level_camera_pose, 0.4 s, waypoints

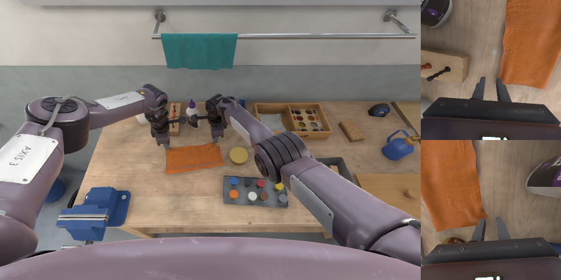R 22 716 490, -1 100 0, -17 0 99, 24. L -192 716 456, 0 100 0, 13 0 -99, 24. Base. Head 0 56. Camera 739, 0 83 55, 100 0 0
R506679372499600500483500599024 L452679364500600500513500401024 B500500500 E500500

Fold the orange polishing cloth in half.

R503677369494600499476500597024 L453678361500600500507500400024
